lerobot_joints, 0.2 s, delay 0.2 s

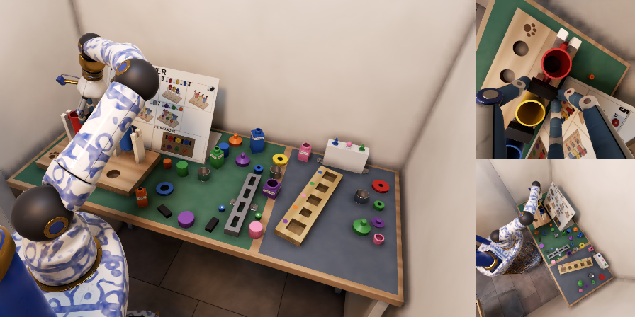R joints -132 -57 -103 90 -49 65 60, 593 26 162, 13 22 -97, 89 -46 1, 33, tips 0 -52 147, 7 6 147, -9 6 148. Torso joints 531. Base. Camera -441 -312 838, 75 -12 -66, -11 -99 5
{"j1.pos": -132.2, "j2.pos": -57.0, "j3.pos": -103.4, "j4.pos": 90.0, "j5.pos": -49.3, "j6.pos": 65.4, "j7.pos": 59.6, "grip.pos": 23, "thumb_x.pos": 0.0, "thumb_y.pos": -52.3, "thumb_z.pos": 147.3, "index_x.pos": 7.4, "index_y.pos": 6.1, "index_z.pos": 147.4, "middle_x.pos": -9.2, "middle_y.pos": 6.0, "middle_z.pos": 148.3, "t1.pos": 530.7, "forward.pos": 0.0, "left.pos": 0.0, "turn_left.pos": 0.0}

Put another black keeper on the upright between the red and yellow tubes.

{"j1.pos": -144.0, "j2.pos": -54.9, "j3.pos": -110.3, "j4.pos": 82.3, "j5.pos": -52.0, "j6.pos": 76.4, "j7.pos": 62.4, "grip.pos": 13, "thumb_x.pos": 0.0, "thumb_y.pos": -42.2, "thumb_z.pos": 146.6, "index_x.pos": 4.6, "index_y.pos": 0.5, "index_z.pos": 144.8, "middle_x.pos": -6.5, "middle_y.pos": -1.2, "middle_z.pos": 145.8, "t1.pos": 530.7, "forward.pos": -0.1, "left.pos": -0.1, "turn_left.pos": 0.0}
